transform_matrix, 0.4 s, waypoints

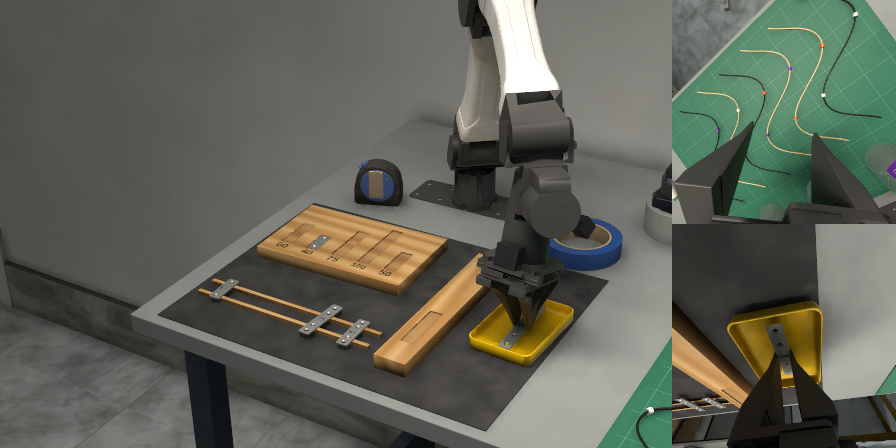R 355 -82 19, 27 -4 -96, 5 100 -3, 15. L 350 311 113, 34 -7 -94, -73 -65 -22, 75. Camera 1454 390 790, -73 -50 -47, -55 84 -4
right matrix: -0.960 0.048 0.274 0.355 0.038 0.999 -0.039 -0.082 -0.276 -0.027 -0.961 0.019; gripper: 0.015
left matrix: 0.596 -0.726 0.344 0.350 -0.754 -0.653 -0.070 0.311 0.275 -0.217 -0.936 0.113; gripper: 0.075

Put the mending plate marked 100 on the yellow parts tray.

right matrix: -0.958 0.048 0.282 0.357 0.039 0.999 -0.037 -0.081 -0.284 -0.025 -0.959 0.018; gripper: 0.005
left matrix: 0.596 -0.726 0.344 0.350 -0.755 -0.652 -0.070 0.311 0.275 -0.218 -0.936 0.113
